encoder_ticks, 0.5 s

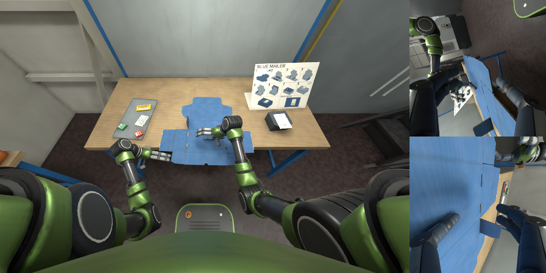R joints -12 10 100 16 -97 -73, 542 18 850, 12 84 -52, -10 53 84, 65, tips 0 -41 145, 12 41 146, -12 41 146. L joints 29 -2 105 34 -108 -126, 407 213 831, -7 -94 -34, 34 30 -89, 66, tips 0 42 146, 12 -41 147, -12 -41 147. Torso joints 564. Base. Head 0 58. Camera 99 2 1556, 53 0 -85, 0 -100 0
1917,2162,3186,2225,945,1213,65,0,-41,145,12,41,146,-12,41,146,2381,2026,3244,2437,824,620,66,0,42,146,12,-41,147,-12,-41,147,564,0,0,2048,2049,2707

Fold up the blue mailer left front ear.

1918,2160,3179,2223,951,1210,87,0,-63,144,12,41,146,-12,41,146,2228,1992,3427,2395,791,814,66,0,43,145,12,-41,146,-12,-41,146,564,0,0,2048,2049,2707
